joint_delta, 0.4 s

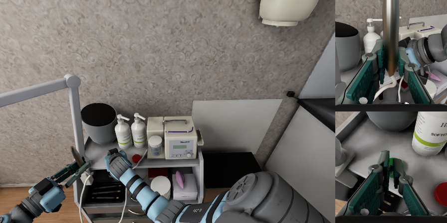R joints 23 -2 74 -21 -43 27, 606 -248 828, 80 -22 -56, -30 -95 -6, 5. L joints 45 -12 33 85 -67 -102, 537 -116 950, 22 -98 -2, -98 -22 1, 17. Torso joints 347. Camera 80 -64 1443, 55 -59 -59, -73 -68 0

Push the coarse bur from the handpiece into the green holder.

R557528416598480438495 L500500501500499499483
